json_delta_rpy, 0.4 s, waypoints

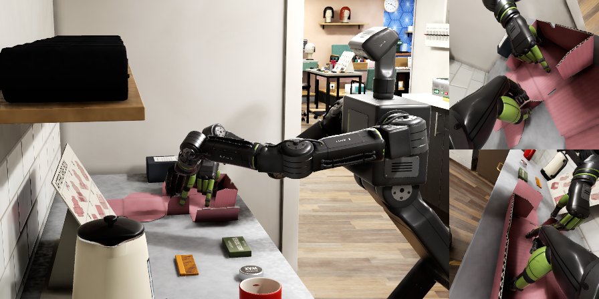R 528 -158 13, 3 0 -100, 35 94 1, 73, tips 15 -15 122, 16 104 124, 7 44 74, -10 40 66, -21 39 59. L 634 -39 49, 21 -4 -98, 0 100 -5, 15, tips 15 -32 125, 21 -62 125, 4 -63 125, -12 -63 122, -28 -66 109. Base. Camera 815 1769 576, -17 -97 -20, -99 17 0

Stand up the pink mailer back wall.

{"right": {"position": {"x": -2.3, "y": -1.3, "z": -16.4}, "rotation": {"roll": -0.4, "pitch": 0.8, "yaw": 0.4}, "grip": 0.61, "thumb": {"thumb_x": -2.0, "thumb_y": 6.8, "thumb_z": 1.0}, "index": {"index_x": 2.7, "index_y": -12.0, "index_z": 2.9}, "middle": {"middle_x": 0.0, "middle_y": 0.0, "middle_z": 0.1}, "ring": {"ring_x": 0.0, "ring_y": 0.1, "ring_z": -0.2}, "little": {"little_x": 0.3, "little_y": 0.0, "little_z": -0.2}}, "left": {"position": {"x": 0.6, "y": -2.1, "z": -0.4}, "rotation": {"roll": 0.4, "pitch": -0.3, "yaw": 0.0}, "grip": 0.00, "thumb": {"thumb_x": 0.0, "thumb_y": -8.3, "thumb_z": 0.1}, "index": {"index_x": 0.0, "index_y": 9.1, "index_z": 0.1}, "middle": {"middle_x": 0.0, "middle_y": 8.2, "middle_z": 0.1}, "ring": {"ring_x": 0.0, "ring_y": 8.2, "ring_z": 0.1}, "little": {"little_x": -0.1, "little_y": 10.2, "little_z": 0.0}}, "base": {"forward": 0.0, "left": -0.1, "turn_left": 0.0}}
